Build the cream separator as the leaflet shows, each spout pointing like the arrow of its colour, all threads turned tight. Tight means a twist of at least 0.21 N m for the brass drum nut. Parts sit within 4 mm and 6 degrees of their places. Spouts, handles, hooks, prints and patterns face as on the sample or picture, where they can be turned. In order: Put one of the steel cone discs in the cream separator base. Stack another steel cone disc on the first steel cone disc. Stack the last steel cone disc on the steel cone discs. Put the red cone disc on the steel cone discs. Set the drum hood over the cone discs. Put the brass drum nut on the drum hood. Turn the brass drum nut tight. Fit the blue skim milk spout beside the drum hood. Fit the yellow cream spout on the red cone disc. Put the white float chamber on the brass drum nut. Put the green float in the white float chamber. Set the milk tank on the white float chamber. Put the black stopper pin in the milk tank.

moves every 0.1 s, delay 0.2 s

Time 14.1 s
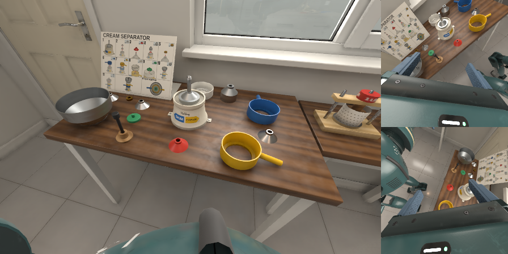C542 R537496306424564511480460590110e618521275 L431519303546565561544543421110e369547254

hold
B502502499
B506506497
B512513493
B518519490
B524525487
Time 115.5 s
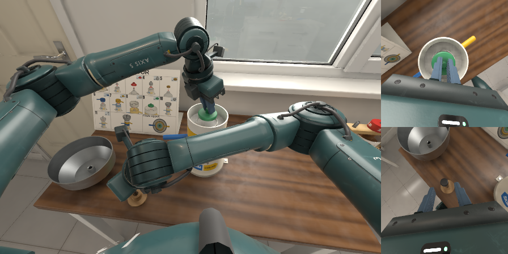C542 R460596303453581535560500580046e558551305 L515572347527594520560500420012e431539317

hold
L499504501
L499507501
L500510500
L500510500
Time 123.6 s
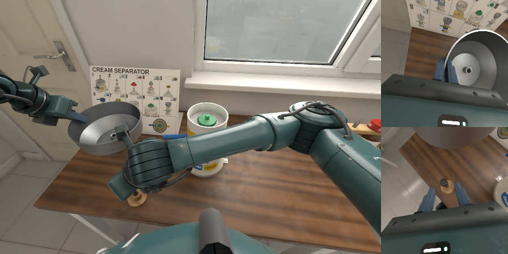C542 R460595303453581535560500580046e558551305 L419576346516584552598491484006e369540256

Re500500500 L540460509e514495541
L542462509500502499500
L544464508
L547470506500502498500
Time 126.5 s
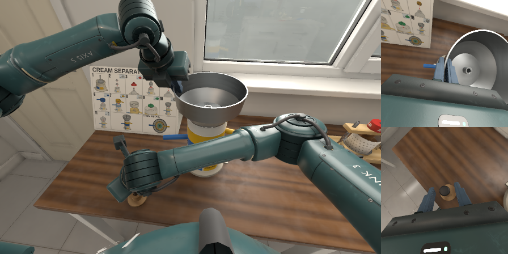C542 R454607307453581535560500580046e553557304 L491558354521584550597489478006e410535310

R500500500500500500460
R500500500500500500460
R500500500500500500464
hold
hold
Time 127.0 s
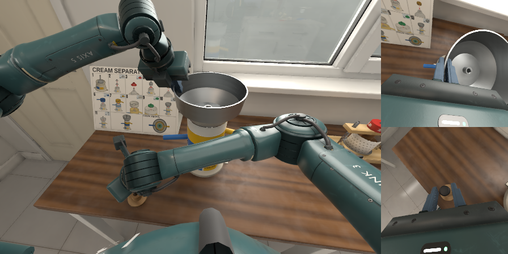C542 R454607307453581535560500580024e553557304 L491558354521584550597489478006e410534310

hold
hold
L501500500500500500517
hold
L500501500
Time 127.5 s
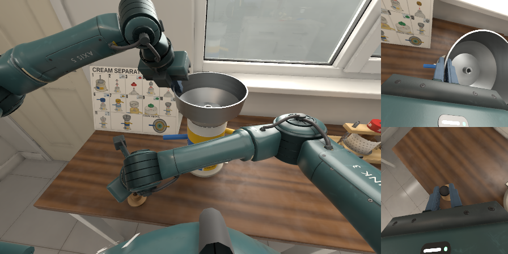C542 R454607307453581535560500580022e553557304 L491558354521584550597489477011e410534310

hold
L499497497
L497490493
R500496500 L495481489
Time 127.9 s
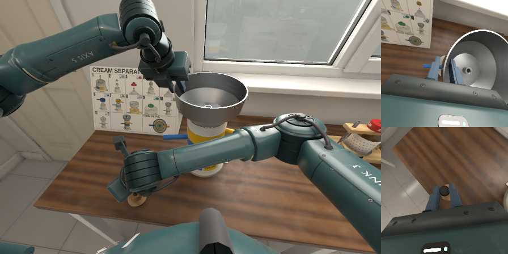C542 R454607307453581535560500580022e553557304 L491558354521584550597489478023e410534310

R500488500 L493474486
R501477501 L491474488
R502468502 L490477496500501500500
R505460506 L486486513500502501500
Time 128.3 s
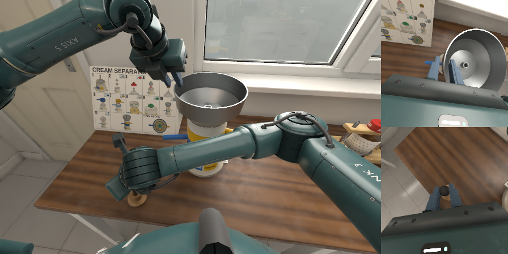C542 R454602307453581535560500580022e553555305 L489548349522584550597489477023e408530308

R509453511500501500500 L482496532501504503500
R513450515500502500500 L478503545503507504500
R515450518500503500500 L477506551504508504500
R516451520500503500500e514471500 L476506552504508504500e499505500
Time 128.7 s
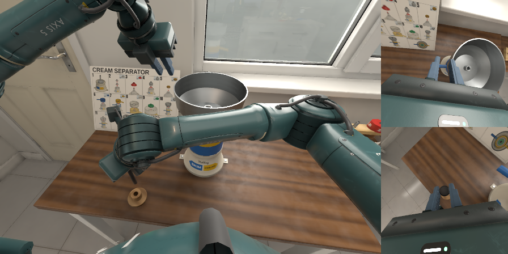C542 R458583311454581536561500579022e557545306 L481545360522584550595492471023e406530307

R517451520500503500500 L477508551503508504500e500503500
R518451519500503500500 L480506543503507503500e503503502
R519451519500503500500 L486502530502504502500
R519452518500503500500 L492500517502502501500
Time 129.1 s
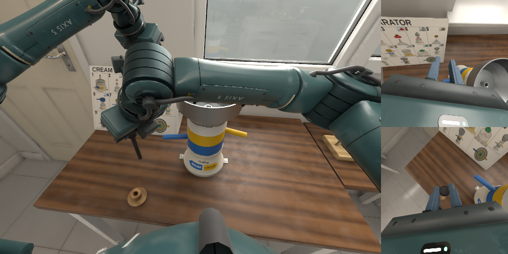C542 R465562319455581538565500576022e563533305 L472548380523583551592499460023e406532307

R519451518500503500500
R519451517500503500500
R521452517500504500500
R523453517500504500500 L500500500
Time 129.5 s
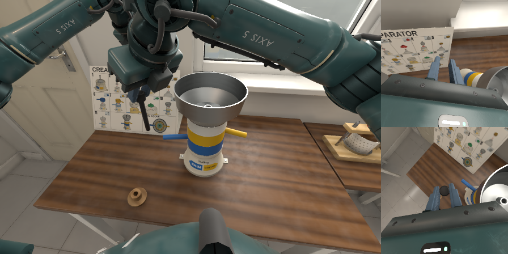C542 R473541327457581540568500574022e567523304 L469548385524582552591500459023e407532308

R526454517500503500500
R531460518500503500500
R538469520500503500500
R544481522500503500500 L500500500
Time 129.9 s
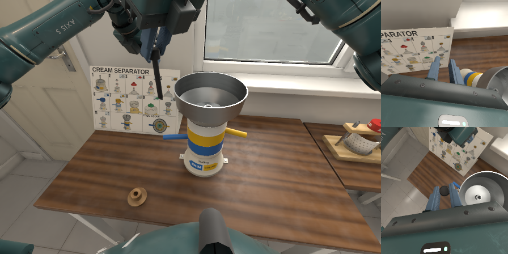C542 R484522335459581542571500570022e571515300 L469548385524582552591500459023e407532308

R548493522500503500500
R548505521501503500500
R544514518
R532521513500501500500
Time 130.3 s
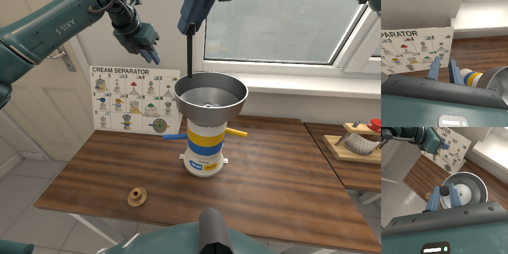C542 R503518344461581544574500567022e583516298 L469548385524582552591500459023e407532308

R516526507
R504530502
R500533500
R500531500
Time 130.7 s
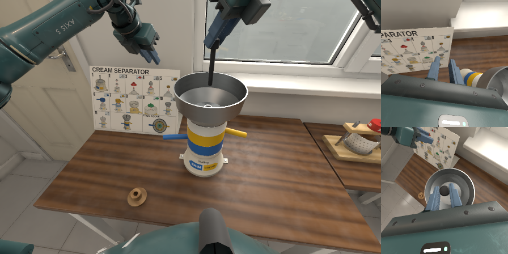C542 R512528348461581544575500566022e592524297 L469548385524582552591500459023e407532308

R500525500
R500516500
R500507500
hold
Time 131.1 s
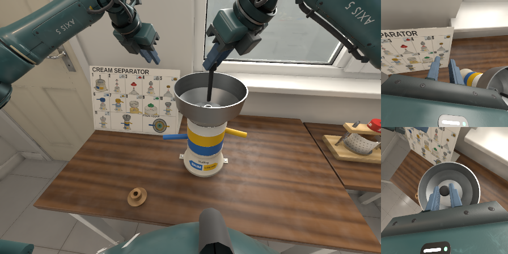C542 R512539348461581544575500566022e594530297 L469548385524582552591500459023e407532308

hold
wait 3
R500499499500501500500
hold
R500500500
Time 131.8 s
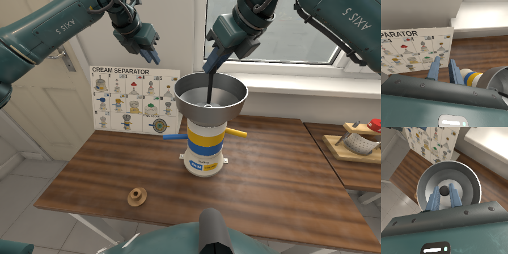C542 R512539348461581544575500566022e594530297 L469548385524582552591500459023e407532308

hold
hold
R500503500
R499506501
R500509501
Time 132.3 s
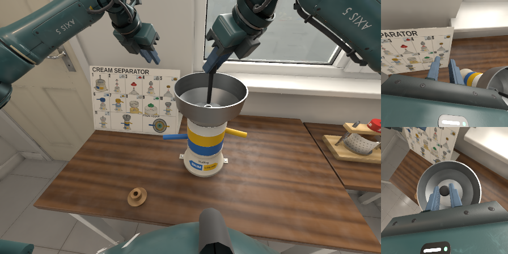C542 R512539348462581544575500566022e594530297 L469548385524582552591500459023e407532308

R500511500
R500513500
R500515500
R500514500
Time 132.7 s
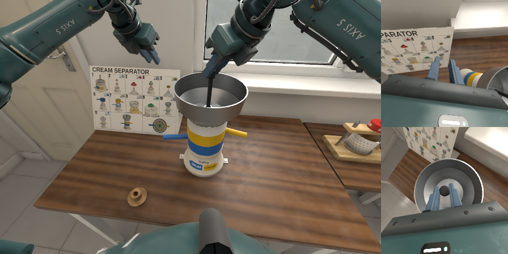C542 R512544348462581544575500566022e595533297 L469548385524582552591500459023e407532308

R499515501
R499515501
R499513501
R500512500
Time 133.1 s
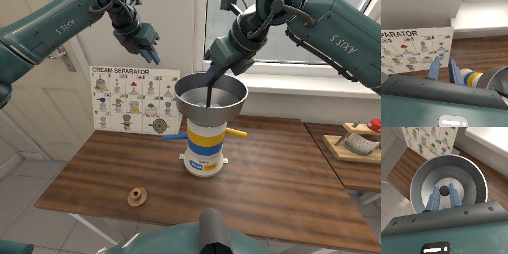C542 R512548348461580545575500566022e596535296 L469548385524582552591500459023e407532308

R500512501
hold
hold
R500507500
R501502499
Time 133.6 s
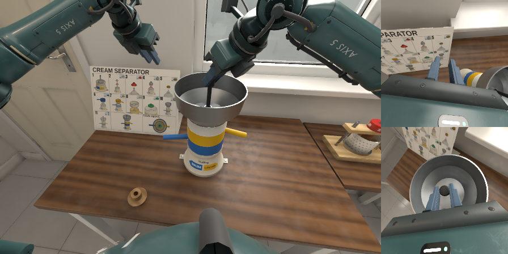C542 R512548348461580546575499566022e597536296 L469547385524582552591500459023e407532308

R500501499
R500501499499500499520
hold
R500500500
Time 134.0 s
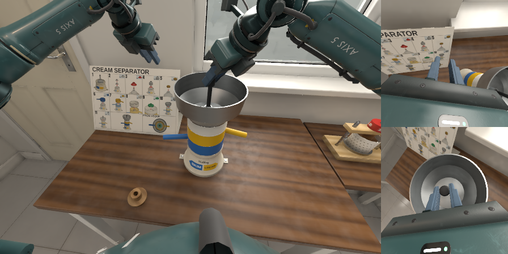C542 R512548347462581545576499565025e596535296 L469548385524582552591500459023e407532308

hold
R501498500
R503494497
R506488493
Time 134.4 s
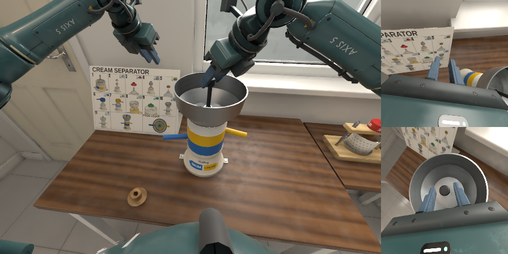C542 R512548347462581545575500566042e596535296 L469547385524582552591500459023e407532308

R511481488
R517478486
R527484488
R537492491
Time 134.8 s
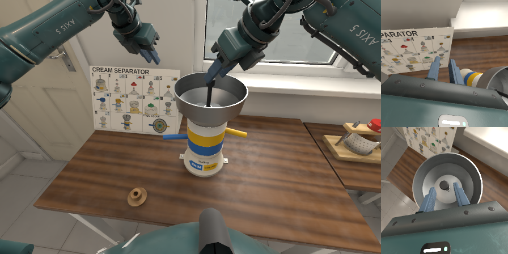C542 R517541343462581545576499565042e600532294 L469548385524582552591500459023e407532308

R544495492
R545494492
R536494493
R523495494
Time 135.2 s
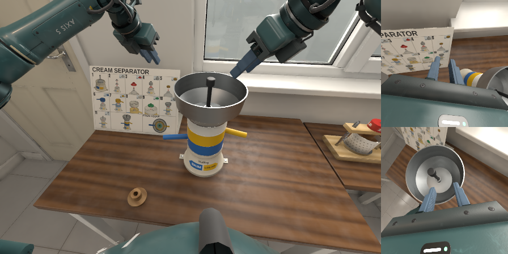C542 R534537340462581545576499565042e611533285 L469548385524582552591500459023e407532308

R510498497
hold
hold
hold
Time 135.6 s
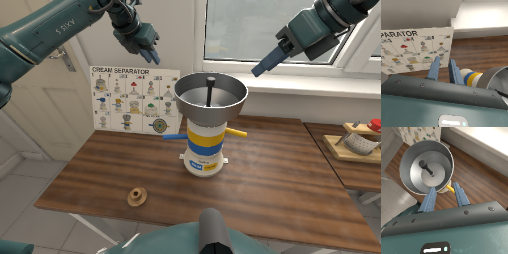C542 R540536338462581545576500566042e615534281 L469548385524582552591500459023e407532308

R500500500
hold
hold
hold
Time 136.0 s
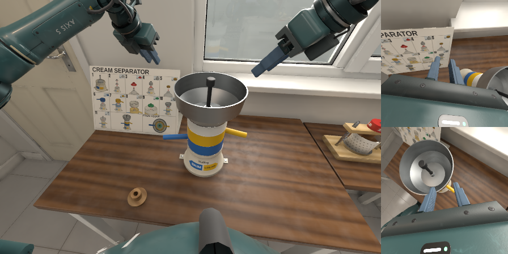C542 R540536338462581545576500565042e615534282 L469548385524582552591500459023e407532308

hold
hold
hold
hold
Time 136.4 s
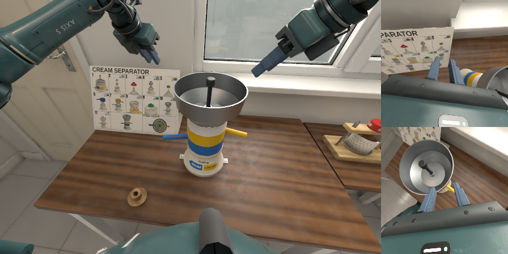C542 R540536338462581545576499565042e615534282 L469548385524582552591500459023e407532308

done
